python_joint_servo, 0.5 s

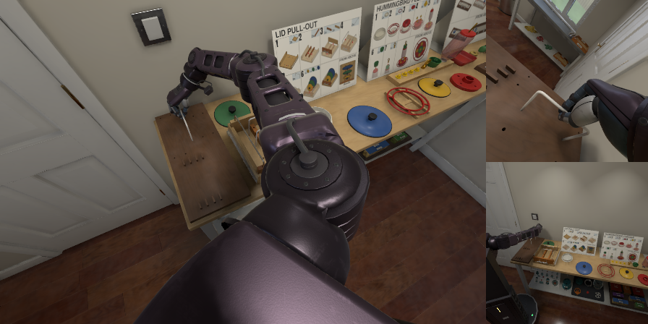R joints 69 51 -85 43 134 -63 -87, 558 -355 99, 4 7 -100, 50 86 8, 0, tips 12 33 104, 17 41 105, 4 41 105, -11 39 103, -23 43 92. Torso joints 775. Base. Head -56 59. Camera 89 -60 620, 29 -42 -86, -83 -56 0
arm.servo_j([1.197, 0.899, -1.484, 0.746, 2.336, -1.095, -1.512])
arm.gripper.move(0.000)
arm.move_thumb(0.012, 0.033, 0.104)
arm.move_index(0.017, 0.041, 0.105)
arm.move_middle(0.004, 0.041, 0.105)
arm.move_ring(-0.011, 0.039, 0.103)
arm.move_little(-0.023, 0.043, 0.092)
torso.move(0.775)
base.move(0.000, 0.000, 0.000)
head.move(-0.977, 1.031)

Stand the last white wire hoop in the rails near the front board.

arm.servo_j([1.316, 0.988, -1.533, 0.902, 2.309, -1.101, -1.385])
arm.move_thumb(0.013, 0.040, 0.103)
arm.move_index(0.018, 0.037, 0.103)
arm.move_middle(0.004, 0.040, 0.104)
arm.move_ring(-0.010, 0.037, 0.102)
arm.move_little(-0.023, 0.042, 0.091)
